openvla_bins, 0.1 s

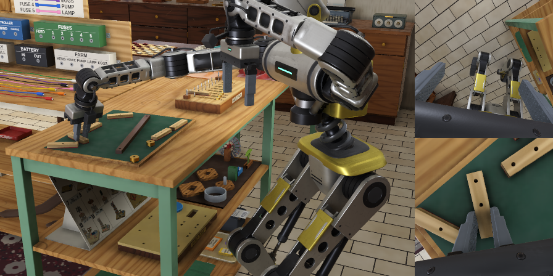R -407 -7 1672, -24 79 56, 72 -24 65, 21. L 72 -104 1222, -1 94 35, -38 -33 87, 110. Base. Camera 1371, 1 -94 -35

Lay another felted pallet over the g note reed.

129 122 127 128 128 128 0 128 128 128 128 128 128 255 128 128 128
